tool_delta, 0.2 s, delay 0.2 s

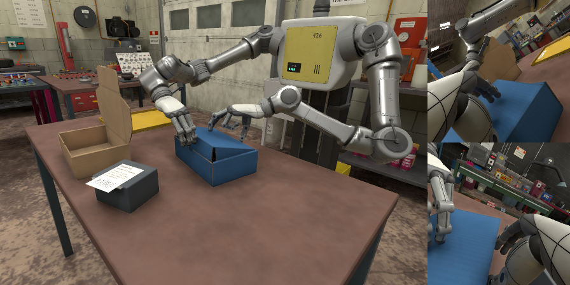R -81 281 709, 27 96 -13, 46 -24 -85, 44, tips 14 21 134, 25 81 136, 7 81 135, -11 82 132. L 44 290 784, -48 88 2, 88 48 -3, 93, tips 10 4 133, 26 -106 136, 7 -105 135, -11 -43 71. Base. Camera 383, 0 38 93, 100 -1 0

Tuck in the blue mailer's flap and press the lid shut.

R505503490500500499499t500500499i501500500r500500500 L500500500500500500499t500500500m500500500r500500500
